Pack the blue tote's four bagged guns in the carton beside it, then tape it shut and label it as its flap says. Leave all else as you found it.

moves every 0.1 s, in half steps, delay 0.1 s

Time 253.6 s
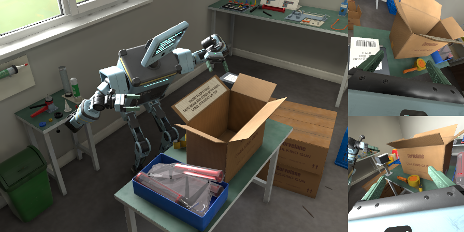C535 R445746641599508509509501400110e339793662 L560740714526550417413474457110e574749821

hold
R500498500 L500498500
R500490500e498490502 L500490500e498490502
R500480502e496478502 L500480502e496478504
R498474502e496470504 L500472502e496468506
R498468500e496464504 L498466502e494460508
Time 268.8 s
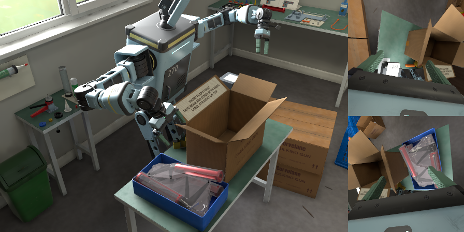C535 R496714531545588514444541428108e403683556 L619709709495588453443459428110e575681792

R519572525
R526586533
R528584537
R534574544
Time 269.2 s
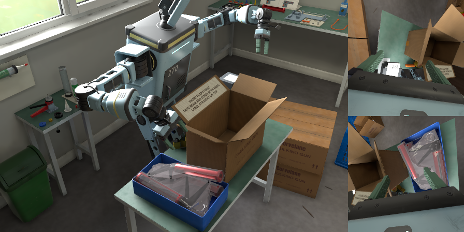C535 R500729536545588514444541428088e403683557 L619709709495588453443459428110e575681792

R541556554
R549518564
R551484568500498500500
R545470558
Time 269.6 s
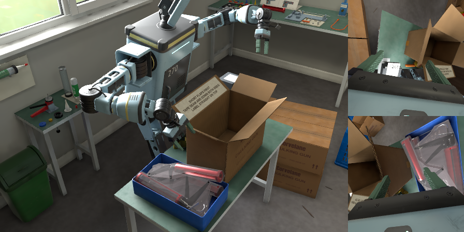C535 R509737548545588514444541428088e407684554 L619709708495588453443459428110e575681792

R534472546
R530472539
R528474535
R517484521
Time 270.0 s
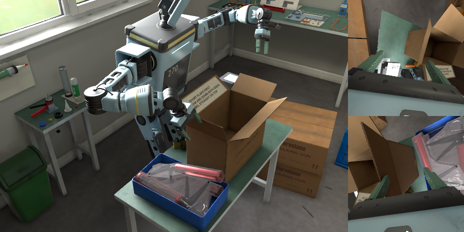C535 R517731558545588515444540428088e414683551 L619709708495588453443459428110e575681792

R502492504
R481480473
R460464448
R441464441494500502500
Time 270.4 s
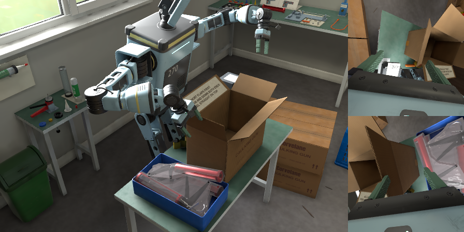C535 R515727556545588514444540427088e414683551 L619709709495588453443459428110e575681792

R432472447486502507500
R428484457480502511500
R426496467475500515500e457504524
R425502473473500517500e459510526
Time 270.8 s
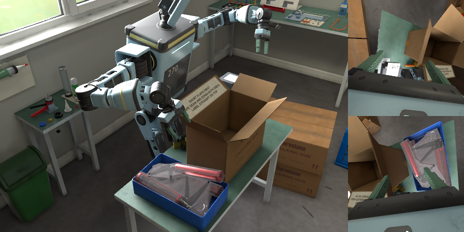C535 R501722545540592504442529424088e404682556 L619709709495588453443459428110e575681792

R427502475473502517500
R427500475473502515500
R433500477475502515500
R457500486484502511500
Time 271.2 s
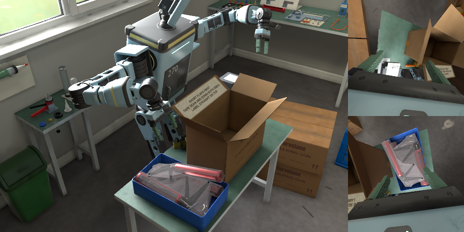C535 R485722540529595485439506421088e395684562 L619709709495588453443459428110e575681792

R486500495494500504500
hold
hold
R530530499506494502497
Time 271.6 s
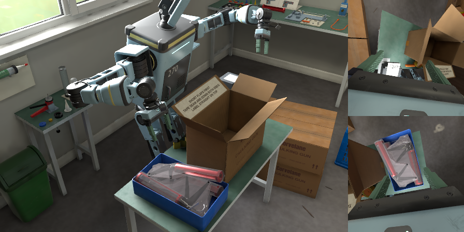C535 R481722539526594480439500421088e392684565 L619709709495588453443459428110e575681792

R560560497512488501500
R576574497512486501500
R574572497512488501500
R570572497512488501500
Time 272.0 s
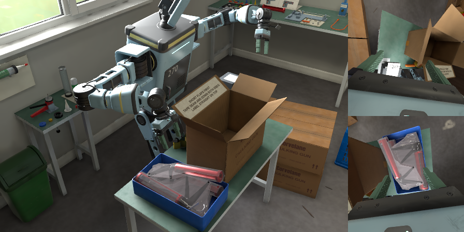C535 R493734538526596489445505416085e401683558 L619709708495588453443459428110e575681792

R566574499512488501500
R562578503510488502500
R556582507506490500500
R545588512504494500500e555514481
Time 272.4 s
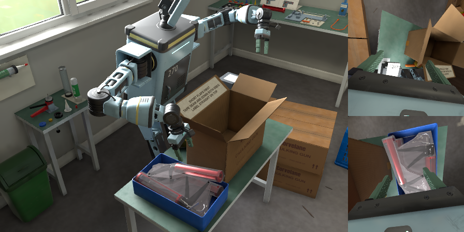C535 R507751538525597500453512413085e416685550 L619709709496588453443459428110e575681792

R535590516e551516486
R531590521e547520488
R525590523
R515554513
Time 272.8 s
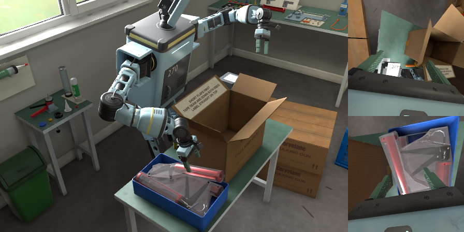C535 R515771543524597502454513412085e428689546 L619709709495588453443459428110e575681792

hold
hold
hold
R512522509
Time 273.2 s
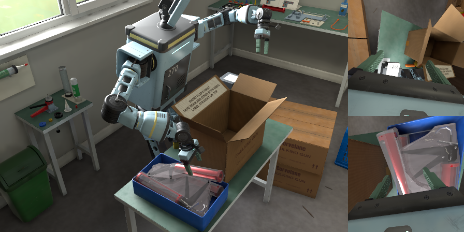C535 R516775544525597501454513412085e431691546 L619709709496588453443459428110e575681792

R527544521
R533554525
R531550523
R525548517
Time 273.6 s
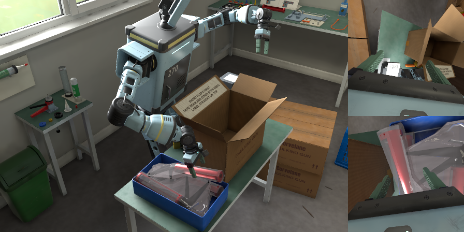C535 R522784548525597502454513412085e438695545 L619709709495588453443459428110e575681792

R521546511
R514542505
R512538501
R506524500
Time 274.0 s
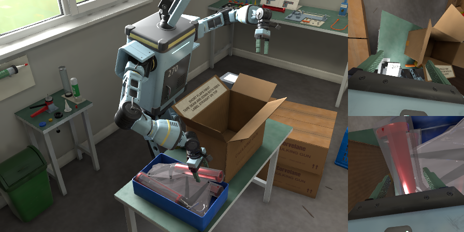C535 R525793550525597501454513412085e445700545 L619709709496588453443459428110e575681792

R504520502502498498460
R504520502506498498460
R504518506508498498460
R502514510506498498460
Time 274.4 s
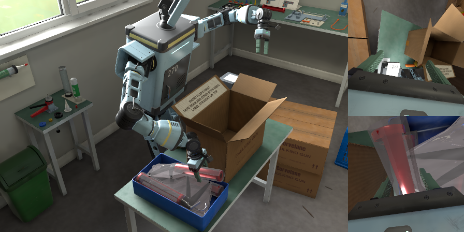C535 R526794549524597499454511412066e446701545 L619709708495588453443459428110e575681792

R500514508506498498490
R502514508506498498490
R502514508506498498490
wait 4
R496492502511496512500
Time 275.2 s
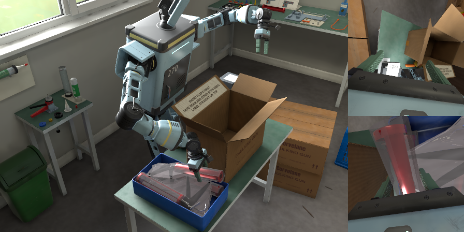C535 R526794549524597500454511412066e447701545 L619709709495588453443459428110e575681792

R490468496517494525500e526480497
R487446489520492533500
R487436487518490535500
R483432487516490535490
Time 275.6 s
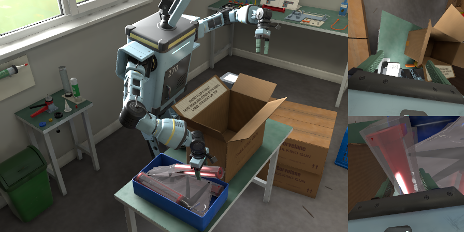C535 R525789548509599509455512412065e451698545 L619709709496588453443459428110e575681792

R483420485513492531460
R483404485511492524460
R481394483507492514490
R469394479504484506490
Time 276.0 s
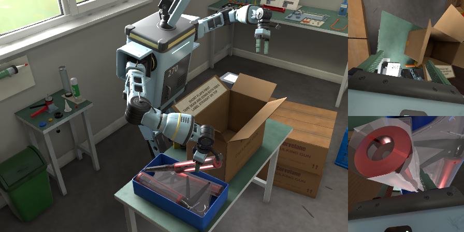C535 R521772545486597520458512410060e456692544 L619709708496588453443459428110e575681792

R455404480506474500490
R447418480508466498490e450466498
R445434480508464498500
R445442480508464498500
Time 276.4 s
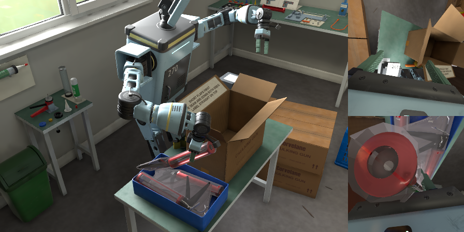C535 R513752541483596521474516405059e447685544 L619709708495588453443459428110e575681792

R447444484508464500500
R451440488506464500500
R458438494504464498500
R464436502502464498500
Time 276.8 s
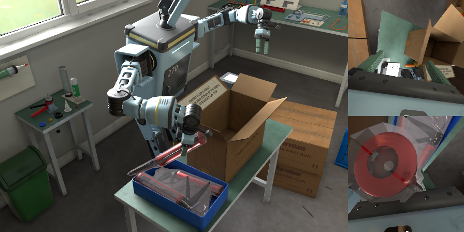C535 R501739537480596520502521402059e437681544 L619709708495588453443459428110e575681792

R470432511500462500500
R481428519498462500500
R487424527496464500500
R491422532494464500500
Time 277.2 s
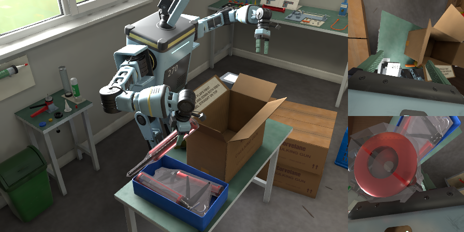C535 R495725539477596514530521407059e431679545 L619709708495588453443459428110e575681792

R496422534494464500500e502466502
R500424536494464500500e504446506
R504426540494466500500e506440508
R516424553494468498500e520436509
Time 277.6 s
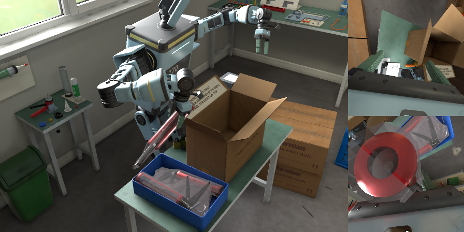C535 R494709546476597504555517418059e431672546 L619709708495588454444459428110e575681792

R529434567494470500500e536438508
R544440578494476500500e551426514
R554456584496484500500e563428517
R560464585498488500500e573440519
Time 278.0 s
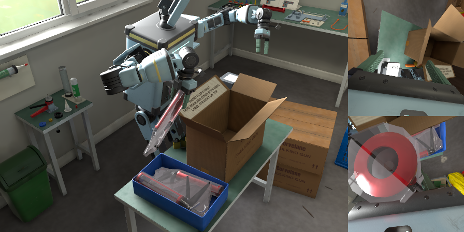C535 R500694560477597495572513431059e438657548 L619709708496588453443459428110e575681792

R564466585498490500500e579444522
R564470585500490500500e583448528
R564472585500490500500e584452534
R564470587498490500500e584454540
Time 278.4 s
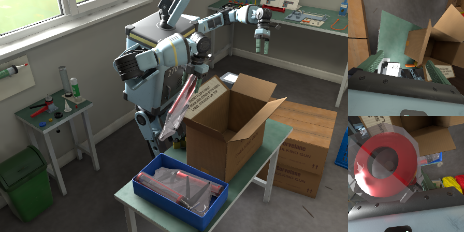C535 R513687578477597493577514438059e454645553 L619709708495588453443459428110e575681792

R564470587498490500500e586456546
R564472587500492500500e582462550
R564474587500492500500e581468554
R566478587500494498500e577474559
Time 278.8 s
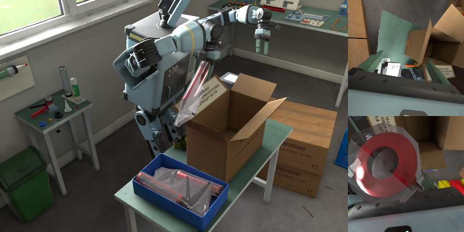C535 R527681597478597492581514443059e472636563 L619709709495588453443459428110e575681792

R566484587502496496500e575480561
R566490587504498496500e571486563
R568494587506498496500e567492563
R568508585506498496500e567500563
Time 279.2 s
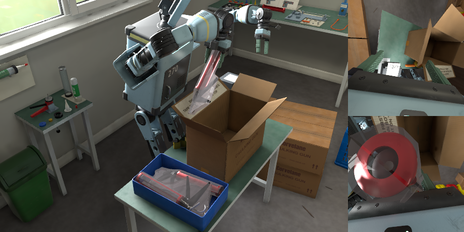C535 R541678616480598494583513446059e488632575 L619709709495588453443459428110e575681792

R562526581506500496500e561510555
R547562560504500498500e554526534
R530582535502498500500e539534512
R513606511502498504500e532544493
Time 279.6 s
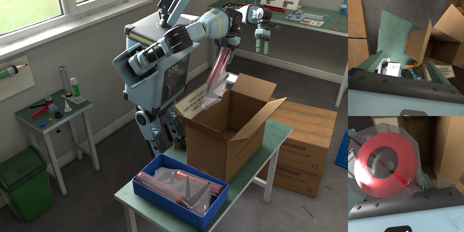C535 R554684633484599499584513448059e501634586 L619709709496588453443459428110e575681792

R502604500502498502500e523542487
R500572496500498502500e516530489
R498524498
hold
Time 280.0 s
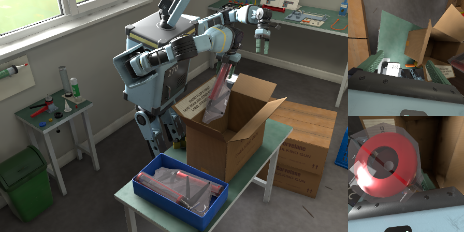C535 R556705635483598501585516450059e506643584 L619709708496588453443459428110e575681792

hold
R500540500498498504500
R502586498500496506500
R502604498500496506500
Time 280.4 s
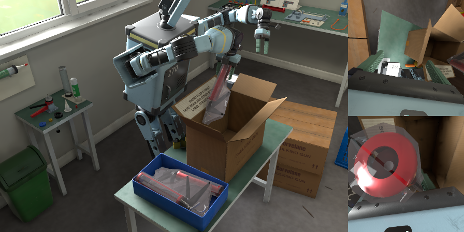C535 R555708635482598501585516450059e507644584 L619709709496588453443459428110e575681792

R500598498500496504500e522548497
R498598500500496506500e522548501
R498598500502496506500e522552503
R500600500502496506500e522558505
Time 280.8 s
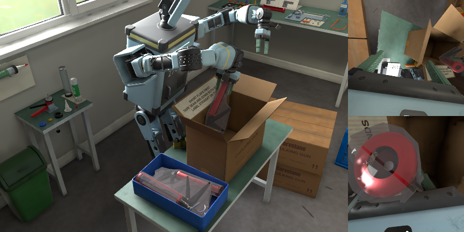C535 R555731635478598502586520454059e513656582 L619709708496588453443459428110e575681792

R502598500500496504500e520558507
R500600498500496506500e522562509
R498598500500496506500e521562511
R500594502502498504500e517560513
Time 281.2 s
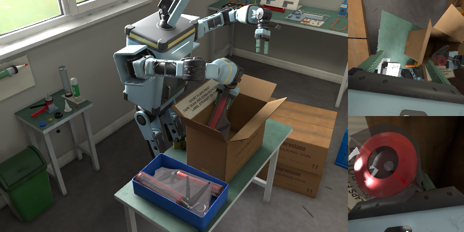C535 R555753635475597504587525458059e517670583 L619709708495588453443459428110e575681792

R504588502502500502500
R504586506502502502500
R508582510504506502500
R513582517508512500500
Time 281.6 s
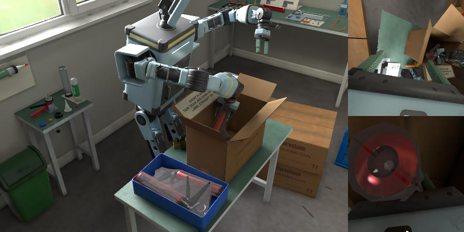C535 R556773636473596507587528459059e520684586 L619709709496588453443459428110e575681792

R517580523512514497500
R517576523514516497500
R517570521514516495490
R513562515512516493490
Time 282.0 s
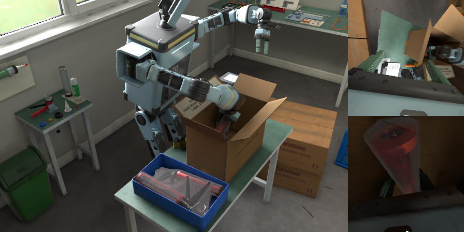C535 R559791640473595517582532453057e521699590 L619709709495588453443459428110e575681792

R510556510510514494490
R506554506510512496500
R506554506510512496500
R504552504508514496500
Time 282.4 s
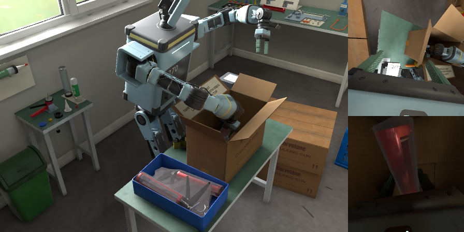C535 R561804643478594527578533447056e519710592 L619709709495588453443459428110e575681792

R504548504508512496500
R502530504504508496500
R502510502
hold
